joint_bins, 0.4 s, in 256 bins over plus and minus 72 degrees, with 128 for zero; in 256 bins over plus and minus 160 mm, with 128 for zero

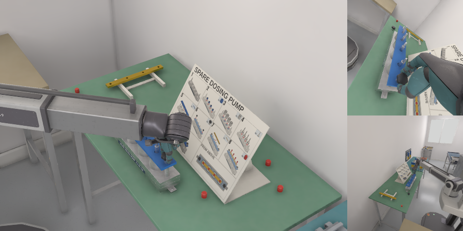R joints 41 90 253 34 -104 -110, 619 -372 139, 0 0 -100, 29 96 0, 29, tips 14 23 122, 24 67 123, 6 67 123, -9 31 78, -18 32 70. Torso joints 695. Base. Camera 86 -1389 1220, 38 68 -63, 87 -49 -1

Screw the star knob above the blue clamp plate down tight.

130 128 60 128 175 192 29 131 148 117 126 116 124 127 117 123 128 127 124 129 127 123 128 128 128 128
